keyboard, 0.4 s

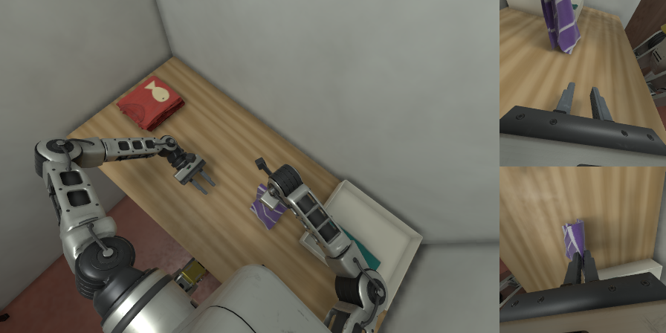R 130 701 159, 5 100 5, 64 -7 77, 8. L -92 817 214, 67 50 -55, -64 0 -77, 30. Base. Camera 1653, 7 94 35, 100 -8 0

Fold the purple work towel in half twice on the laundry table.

R> d24 r11 w22 i1 l1 x3
